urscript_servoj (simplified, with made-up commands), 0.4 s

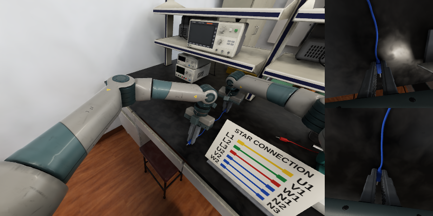R joints 87 34 -94 69 -107 80 -101, 795 -342 15, 21 -19 -96, 67 74 0, 12. L joints 88 0 -97 82 -80 91 40, 524 -95 15, -22 11 -97, -65 -75 6, 12. Torso joints 612. Base. Camera 140 8 546, 76 9 -65, 12 -99 0
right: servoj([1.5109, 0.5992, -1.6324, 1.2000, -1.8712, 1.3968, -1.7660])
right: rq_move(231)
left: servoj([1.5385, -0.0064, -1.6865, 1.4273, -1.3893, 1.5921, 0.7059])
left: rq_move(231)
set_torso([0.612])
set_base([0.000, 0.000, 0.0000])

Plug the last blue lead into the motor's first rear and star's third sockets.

right: servoj([1.5629, 0.5821, -1.5748, 1.1193, -1.7364, 1.5432, -1.6378])
right: rq_move(255)
left: servoj([1.6113, 0.0617, -1.6343, 1.5165, -1.4023, 1.5403, 0.9010])
left: rq_move(255)
set_base([0.000, 0.000, 0.0004])
